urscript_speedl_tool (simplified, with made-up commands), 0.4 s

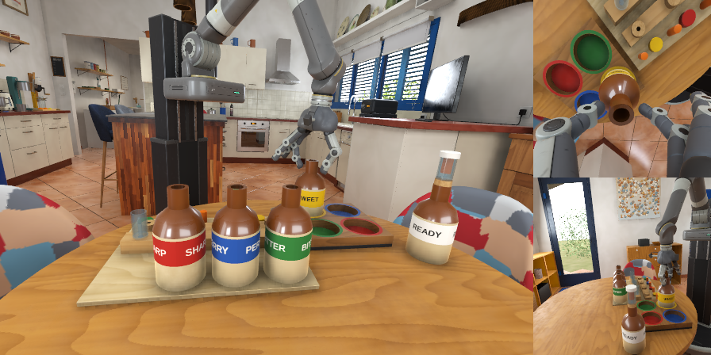R 148 160 774, -5 100 4, -84 -6 54, 57, tips 0 -42 175, 30 114 166, 0 39 178, -30 114 166. Camera 348, 1 26 97, 100 -5 0

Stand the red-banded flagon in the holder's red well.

speedl(in_tool([0.087, 0.023, -0.115, 0.00, 0.00, 0.00]), a=5)
rq_move(156)
set_thumb([0.000, 0.002, 0.000])
set_index([0.000, 0.010, -0.009])
set_middle([0.000, 0.000, 0.000])
set_ring([0.000, 0.010, -0.009])
